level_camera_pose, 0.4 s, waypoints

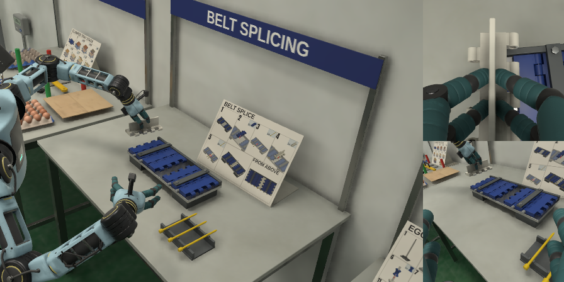R -175 741 995, 2 26 97, 99 11 -5, 112, tips 19 -66 131, 19 66 131, -19 66 131, -19 -66 131. L -243 852 1633, 40 87 28, 57 0 -82, 0, tips 18 7 130, 19 -9 131, -19 -8 131, -19 7 131. Base. Camera 1003, 3 49 87, 100 -6 0
R456685499502526597599511495112t500500500i500500500m500500500r500500500 L439713658540587528557500418000t500500500i500500500m500500500r500500500 B500500500

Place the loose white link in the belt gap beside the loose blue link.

L455713635539587529560500420000t500478487i500531479m500533477r500469479
